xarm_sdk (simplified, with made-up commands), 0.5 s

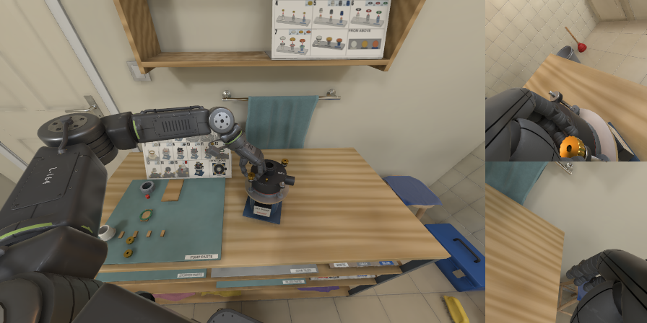R 419 -385 382, 0 0 -100, 100 0 0, 81, tips 13 -10 103, 18 89 104, 3 90 105, -11 90 102, -24 88 86. L 482 109 230, 0 2 -100, -8 100 2, 18, tips 13 -25 104, 20 -55 105, 5 -55 105, -8 -36 47, -18 -35 43. Base. Head 18 42. Camera 133 25 612, 71 23 -67, 31 -95 0
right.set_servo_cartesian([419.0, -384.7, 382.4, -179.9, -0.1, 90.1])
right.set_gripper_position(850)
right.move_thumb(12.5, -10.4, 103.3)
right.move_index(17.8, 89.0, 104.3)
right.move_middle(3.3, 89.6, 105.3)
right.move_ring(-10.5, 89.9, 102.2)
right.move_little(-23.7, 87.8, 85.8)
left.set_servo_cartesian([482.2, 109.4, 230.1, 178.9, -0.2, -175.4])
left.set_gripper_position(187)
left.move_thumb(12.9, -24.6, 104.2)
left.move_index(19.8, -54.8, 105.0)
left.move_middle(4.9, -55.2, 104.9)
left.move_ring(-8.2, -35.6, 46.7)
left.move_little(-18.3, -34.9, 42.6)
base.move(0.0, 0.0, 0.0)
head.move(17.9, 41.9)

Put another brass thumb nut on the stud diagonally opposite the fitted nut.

right.set_servo_cartesian([419.1, -384.7, 382.5, -179.9, 0.0, 90.1])
left.set_servo_cartesian([481.4, 108.7, 230.5, 179.9, -0.1, -208.0])
left.set_gripper_position(26)
left.move_thumb(13.9, -35.8, 101.2)
left.move_index(18.8, -47.9, 103.1)
left.move_middle(4.8, -47.8, 102.2)
left.move_ring(-8.3, -35.8, 46.5)
left.move_little(-17.7, -34.2, 43.5)
base.move(0.0, 0.1, 0.0)
